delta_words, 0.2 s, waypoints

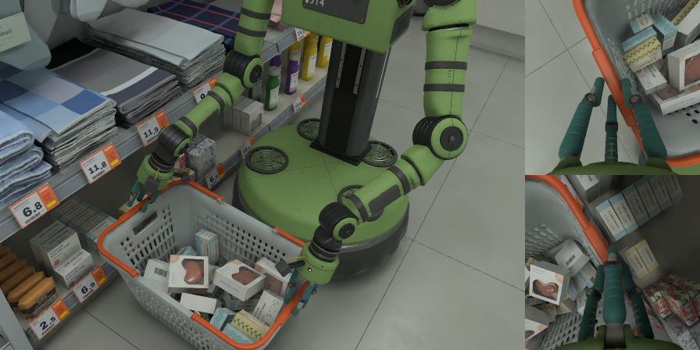R -293 885 893, -47 88 -8, -77 -36 54, 31. L 121 894 596, -31 91 -27, -81 -10 57, 30. Camera 1149, 3 65 76, 100 -5 0

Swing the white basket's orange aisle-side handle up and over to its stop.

R right 1 up 13 near 1 tipaway 1 tipleft 2 close 5 L right 2 up 20 near 1 tipaway 0 close 3
